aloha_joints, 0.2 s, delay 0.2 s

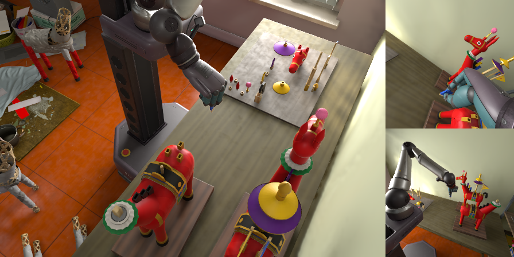R joints -29 49 -89 125 97 75 -108, 427 -164 1026, 6 1 -100, 99 11 6, 0, tips 16 38 124, 16 53 126, 6 45 64, -10 42 57, -22 41 51. Torso joints 717. Base. Camera 734 -622 1672, -37 45 -81, 77 63 0
[-0.508, 0.850, -1.547, 2.177, 1.686, 1.315, -1.891, 0.00, 0.016, 0.038, 0.124, 0.016, 0.053, 0.126, 0.006, 0.045, 0.064, -0.010, 0.042, 0.057, -0.022, 0.041, 0.051, 0.717, 0.000, 0.000, 0.000]

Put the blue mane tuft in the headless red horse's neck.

[-0.097, 0.873, -1.430, 1.852, 1.617, 1.450, -1.881, 0.00, 0.017, 0.046, 0.122, 0.018, 0.045, 0.123, 0.006, 0.045, 0.064, -0.010, 0.042, 0.057, -0.021, 0.040, 0.052, 0.717, 0.000, 0.000, 0.000]
